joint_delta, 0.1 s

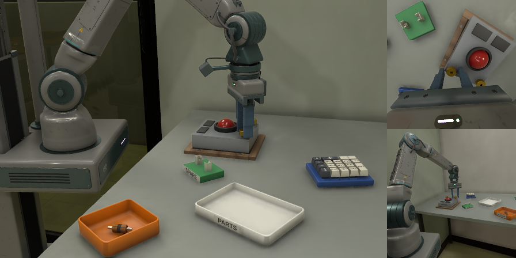R joints -14 30 -42 101 23 57 125, 535 -151 62, 1 0 -100, -31 95 -1, 35. Torso joints 335. Camera 512 -1092 396, -9 94 -33, 100 9 -3

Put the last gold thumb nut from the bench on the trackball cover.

R500501501504502495499501
